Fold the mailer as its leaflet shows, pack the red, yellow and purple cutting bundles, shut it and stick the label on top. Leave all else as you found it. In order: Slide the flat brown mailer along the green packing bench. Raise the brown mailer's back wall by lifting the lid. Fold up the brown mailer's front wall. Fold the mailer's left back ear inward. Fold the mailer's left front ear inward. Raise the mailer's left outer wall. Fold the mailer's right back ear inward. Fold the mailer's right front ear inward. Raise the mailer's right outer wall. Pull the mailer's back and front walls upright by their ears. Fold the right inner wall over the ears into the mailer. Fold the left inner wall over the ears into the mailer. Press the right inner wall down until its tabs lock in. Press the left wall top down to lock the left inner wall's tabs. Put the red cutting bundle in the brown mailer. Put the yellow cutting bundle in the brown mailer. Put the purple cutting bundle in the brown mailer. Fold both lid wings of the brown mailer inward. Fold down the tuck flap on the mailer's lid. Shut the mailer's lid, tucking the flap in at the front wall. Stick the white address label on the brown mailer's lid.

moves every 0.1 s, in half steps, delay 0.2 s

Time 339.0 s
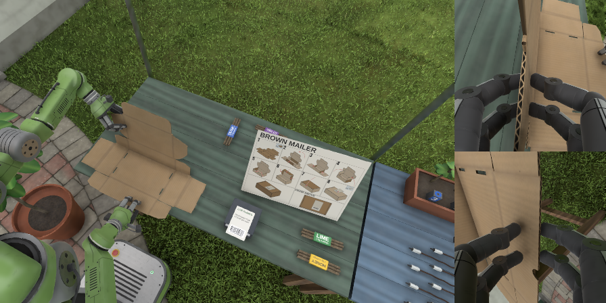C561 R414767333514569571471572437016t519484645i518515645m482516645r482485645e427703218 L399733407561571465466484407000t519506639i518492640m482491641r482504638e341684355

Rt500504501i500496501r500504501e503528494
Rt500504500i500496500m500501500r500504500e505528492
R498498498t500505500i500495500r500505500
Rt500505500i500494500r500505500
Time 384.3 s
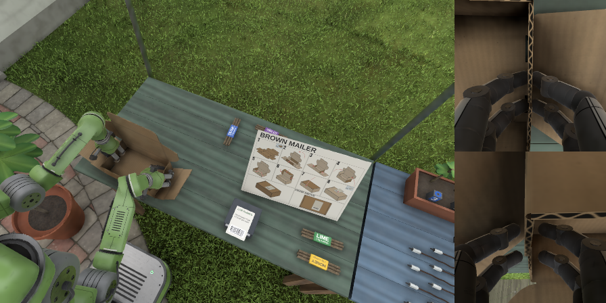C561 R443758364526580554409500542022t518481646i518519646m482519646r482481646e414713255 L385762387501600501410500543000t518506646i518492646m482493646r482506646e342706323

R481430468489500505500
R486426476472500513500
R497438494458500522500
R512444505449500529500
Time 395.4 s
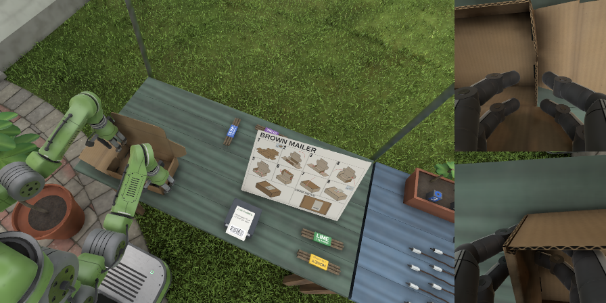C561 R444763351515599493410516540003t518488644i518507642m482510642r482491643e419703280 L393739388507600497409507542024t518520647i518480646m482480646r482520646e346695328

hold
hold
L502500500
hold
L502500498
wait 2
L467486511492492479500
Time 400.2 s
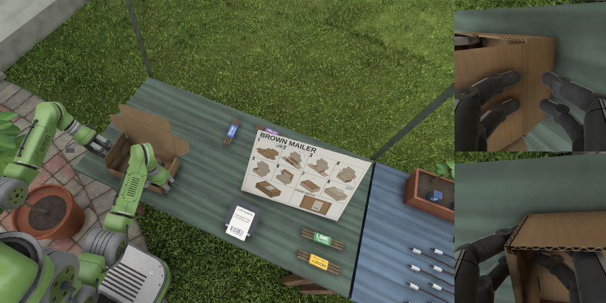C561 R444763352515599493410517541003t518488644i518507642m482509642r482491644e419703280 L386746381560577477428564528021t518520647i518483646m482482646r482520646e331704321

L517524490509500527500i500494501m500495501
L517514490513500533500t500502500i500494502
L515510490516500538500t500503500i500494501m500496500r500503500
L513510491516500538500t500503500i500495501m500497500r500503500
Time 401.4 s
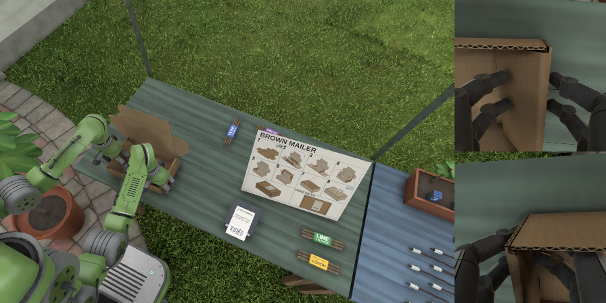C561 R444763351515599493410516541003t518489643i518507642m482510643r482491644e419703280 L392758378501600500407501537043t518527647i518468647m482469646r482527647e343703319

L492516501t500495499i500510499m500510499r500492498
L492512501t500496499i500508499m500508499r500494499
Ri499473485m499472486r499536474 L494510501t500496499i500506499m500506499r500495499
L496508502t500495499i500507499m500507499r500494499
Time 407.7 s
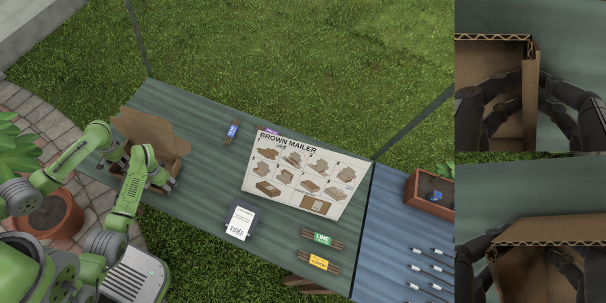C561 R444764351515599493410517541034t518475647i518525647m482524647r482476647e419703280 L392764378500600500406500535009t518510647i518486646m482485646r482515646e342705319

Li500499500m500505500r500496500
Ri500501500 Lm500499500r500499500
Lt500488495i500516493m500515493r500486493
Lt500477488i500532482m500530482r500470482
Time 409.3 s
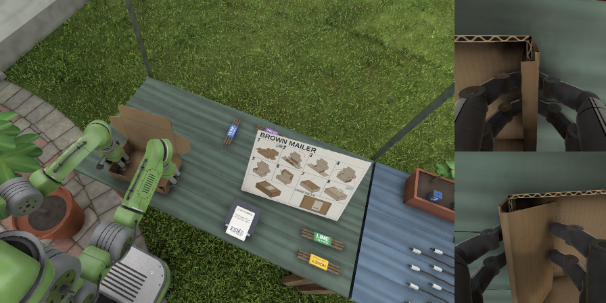C561 R446755358487599504407487533042t518470646i518528647m482529647r482471647e425699283 L391764378500600500406500535002t518508645i518490645m482490645r482509645e342705318

R508486497512500537500t500524492i500469487m500468487r500535486
R509490495512500537500t500515495i500480492m500480492r500525490
R506492497514500536500t500502499i500497499m500497499r500508498 Li500538474m500537474
R504494496514500538500t500493502i500507502m500508502r500495502
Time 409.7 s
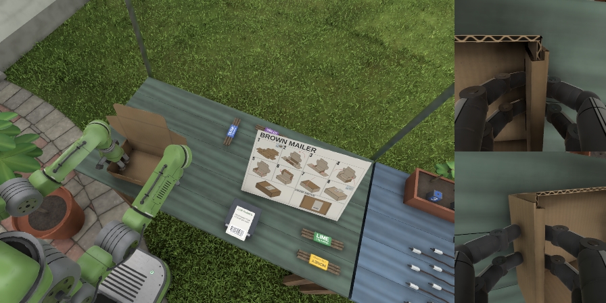C561 R447751357462592513414460531008t518486642i518509641m482510641r482485642e431697283 L391764378500600500406500535002t518509645i518490645m482491645r482509645e342705318

R505492494514500538500t500494503i500505502m500505502
R507492495514500538500t500495502i500504501m500504501r500496502
R509494495514500538500
R509494495514500538500t500499500i500500499m500500499r500501500
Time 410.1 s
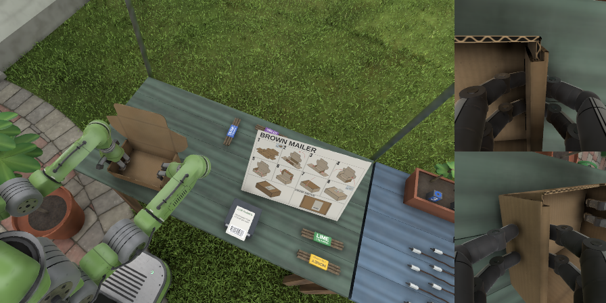C561 R448750357439577521428436526023t518479645i518518645m482518645r482478645e437696284 L392764378501600500406501535002t518508645i518490645m482491645r482509645e342705318

R509496495512500535500t500499501i500499501m500498501r500502500
R509498495512500535500t500504499i500491498m500490498r500511497
R509500495514500536500t500514496i500477492m500477492r500525492
R507502495514500538500t500525490i500464482m500463481r500539482
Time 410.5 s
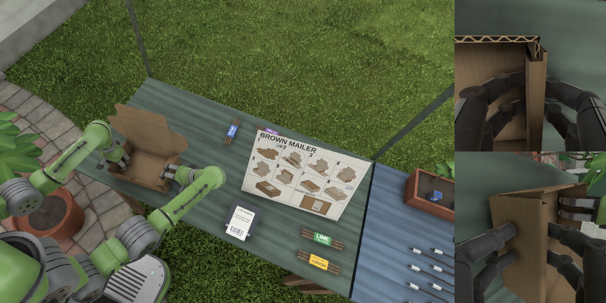C561 R450749356422556528448417519029t518477646i518521646m482521646r482474646e445694287 L392764378500600500406500535002t518508645i518490645m482491645r482509645e342705318

R505504494511500529500t500518493i500471486m500471485r500534485e540504520 Le502498502
R498510498506500517500t500511496i500480491m500480490r500523492
R490516499500500500500t500503499i500488494m500488494r500512497
R488520499492500483500t500501502i500492498m500492498r500501503
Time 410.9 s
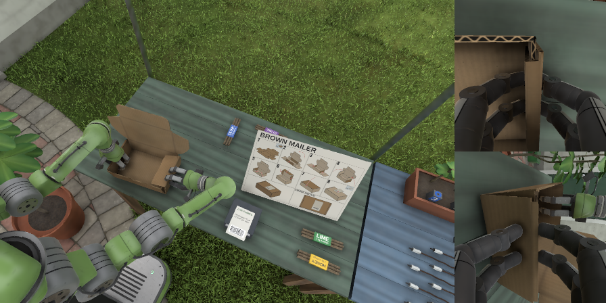C561 R452749356413537532465407512001t518491641i518508642m482508642r482496638e453695290 L391764378500600500406500535002t518508645i518490645m482491645r482509645e342705318

R488522499487500470500i500489496m500490496r500502501
R488524499486498464500t500498502i500494499m500494499r500494504
R486522499485498466500t500496502i500494499m500494499r500491505
R486516499487500474500t500494503i500498500m500498500r500487507
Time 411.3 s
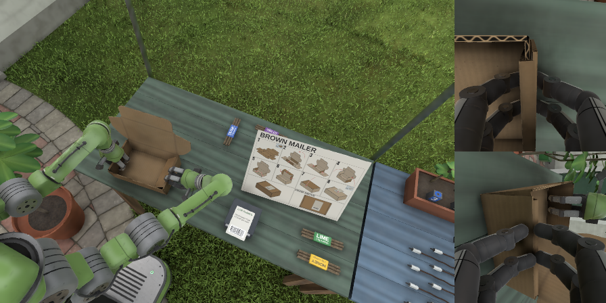C561 R452750356421553529449415517006t518491643i518513644m482513644r482500638e448696288 L391764378500600500406500535002t518508645i518490645m482491645r482509645e342705319

R484508498488500479500t500492503i500504501m500504501r500483507
R484504498488500477500t500493502i500507502m500507502r500487504
R482502500489500473500t500494501i500509503m500509502r500491502
R482502500487500469500i500509503m500508503
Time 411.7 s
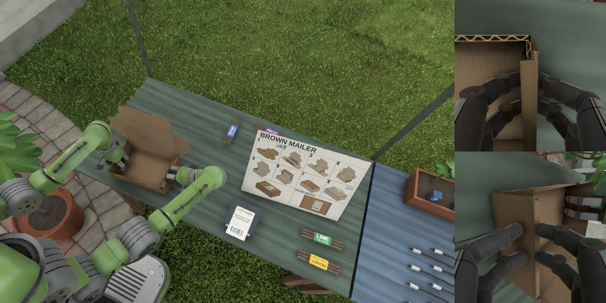C561 R451750356431568525436426522018t518482646i518516645m482516645r482483646e442696285 L391764378500600500406500535002t518508645i518490645m482491645r482509645e342705319

R486496501486500464500t500497500i500505501m500505501r500496500
R488496501486500462500i500502500m500502500
R488498503488500463500t500496500i500502499m500502499r500495500
R488502503488500463500t500496500
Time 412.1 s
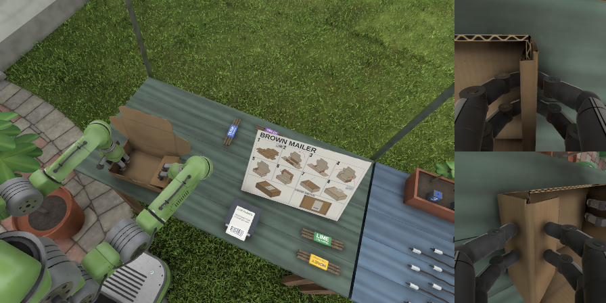C561 R449751357450585517420447529031t518477646i518524647m482524647r482477646e434697283 L391764378500600500406500535002t518508645i518490645m482491645r482509645e342705318

R486506503486500462500t500495500i500503500m500504500r500496500
R485506505486500464500t500496500m500504500r500498500
R485510505488500465500t500495500i500503500m500505500r500497500
R486516503488500465500t500498500i500503500m500503500
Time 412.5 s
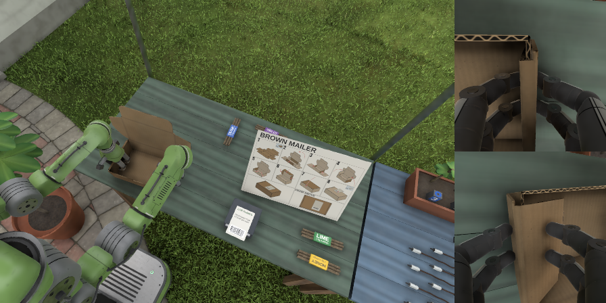C561 R447752357475596508409473533039t518472647i518526647m482527646r482472647e428698283 L391764378500600500406500535002t518508645i518490645m482491645r482509645e342705318

R488522501487500469500t500501500i500499500m500499500r500501500
R494526499491500475500t500507499i500490498m500491498r500510498
R498528498495500485500t500518495i500474492m500474492r500526492
R502526496t500528489i500462482m500461483r500540482
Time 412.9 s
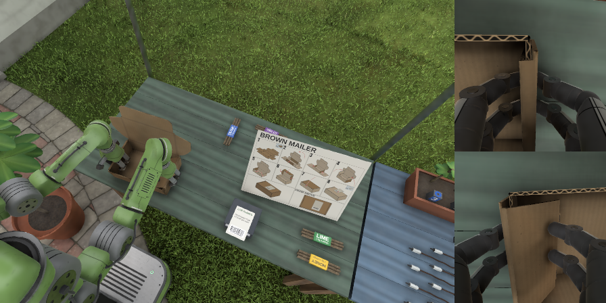C561 R446757358497600500406497534039t518471646i518526646m482527646r482472646e424700284 L391764378500600500406500535002t518508645i518490645m482491645r482509645e342705318

R502520496t500528487i500464480m500464480r500540478
R498518498t500520492i500481491m500481491r500531485
R498518498i500484494m500484493r500528487
R500520498500498502500t500517494i500482492m500483493r500527489
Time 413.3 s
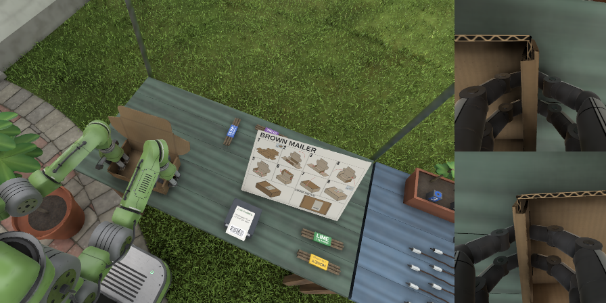C561 R447760357501600500406501534003t518486642i518505639m482505639r482487641e424701284 L391764378500600500406500535002t518508645i518490645m482491645r482509645e342705318

R500524498t500521491i500475486m500476487r500532483
R500528498t500521489i500473484m500474485r500533481
Rt500521489
R500530496
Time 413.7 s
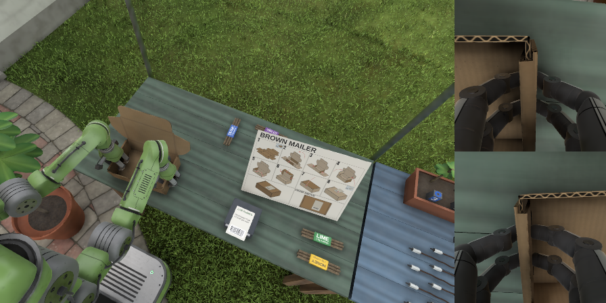C561 R448760357501600500406501534003t518487643i518506640m482506640r482488642e424701284 L390763378500600500406500535002t518508645i518490645m482491645r482509645e342705319

Rt500521489
R500530496
R502532496
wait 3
R500518496 L504500500
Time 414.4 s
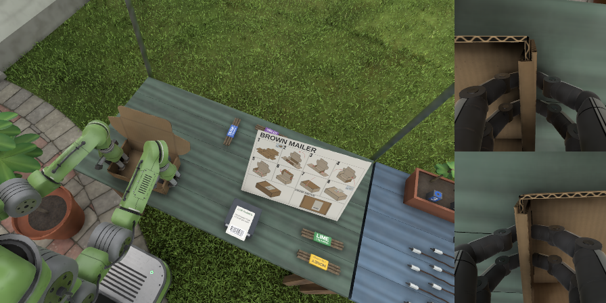C561 R448760357501600500406501533003t519487642i518506640m482507640r482488642e424701284 L390763378500600500406500535002t518508645i518490645m482491645r482509645e342705319

R498506498t500516493i500479489m500479489r500526487 L502500500t500478487i500531482m500529483r500468480
R498504498t500506498i500492497m500492497r500510497 L500500500t500492497i500512496m500511496r500488495
Rt500499500i500499500m500499500r500501500 Lt500501500i500500501m500500501r500500501
Ri500501500m500501500r500499500 Lt500501500i500499500m500499500r500501500
Rt500499499i500501499m500501499 Lt500501499i500499499m500499499r500501499
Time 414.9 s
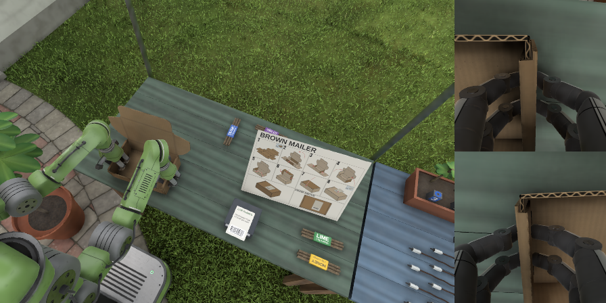C561 R448759357501600499406501534004t518487643i518507641m482507641r482487643e424701284 L391764378500600500406500535004t518509646i518489646m482490646r482510646e342705318

Rt500498500i500501500m500502500r500499500 Lt500501499i500499499m500499499r500501499
Rt500496500i500503500m500503500r500497500 L500498498t500506499i500495499m500495499r500505499
Ri500503500m500503500 Lt500512500i500489500m500489500r500511500
Rt500499500i500503500m500503500r500497499 Lt500510501i500489501m500489501r500510501
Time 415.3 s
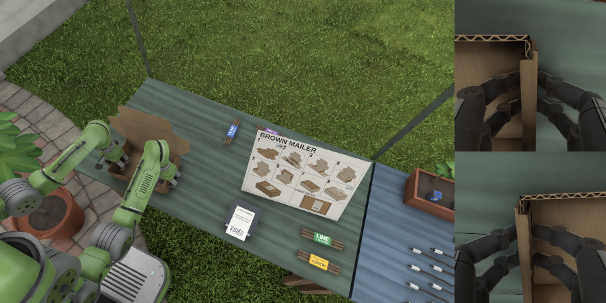C561 R448760357500600499406500533009t518484643i518509641m482510641r482485643e424701284 L391764378500600500406500535009t518512645i518486646m482487646r482513646e342705318

Rt500502500 Li500494501m500493501
Rr500500499
Rr500501500
Rm500499500
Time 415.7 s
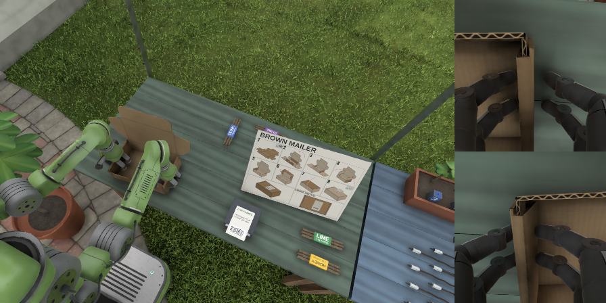C561 R448760357500600499406500533015t518482643i518513641m482513641r482482643e424701284 L391763378500600500406500535030t518522646i518477646m482477646r482523646e342705318

Rt500502499i500499499
Ri500498499m500498500
hold
Rt500502499i500498500m500498500
Ri500497500m500498500
R498498498
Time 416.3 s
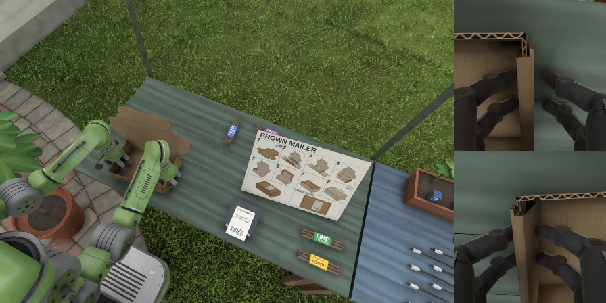C561 R448760357500600499406500533014t518483643i518512641m482513641r482482643e424701284 L391763378500600500406500535030t518523646i518477646m482477646r482523646e342705318

Rm500498499
Rt500502499
Rm500498499
Rt500503499i500498499
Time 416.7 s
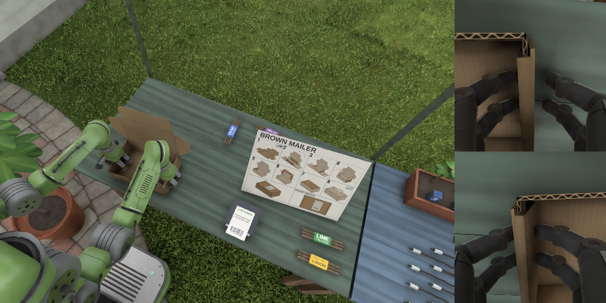C561 R447760357500600499406500533013t518483643i518511641m482512641r482482643e424701284 L391763378500600500406500535030t518523646i518477646m482477646r482523646e342705318

L500476500500498500500t500499500i500502500m500502500r500498500
L500438500500496500500t500493498i500511497m500511497r500488497e505482507
Re500506502 L500412504t500499500i500501500m500501500r500499500e509472511
L495410512500496500500t500492498i500512497m500511497r500488497e510468517
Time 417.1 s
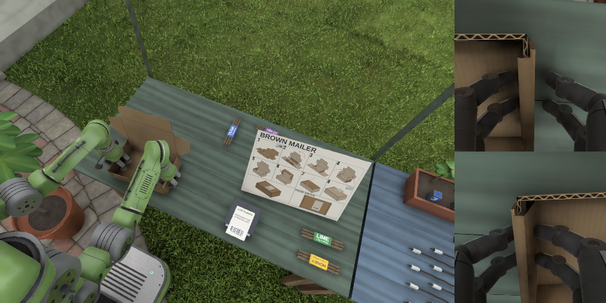C561 R448760357500600499406500533012t518483643i518511641m482512641r482482643e424701284 L391760378500600500406500534028t518522646i518478646m482478646r482522646e342703319

L490438519t500501502i500497502m500497502r500503502e508474519
L485482525t500497500i500506499m500506499r500494499
L486516521t500504502i500495502m500495502r500506502
L491528511i500496501m500496501
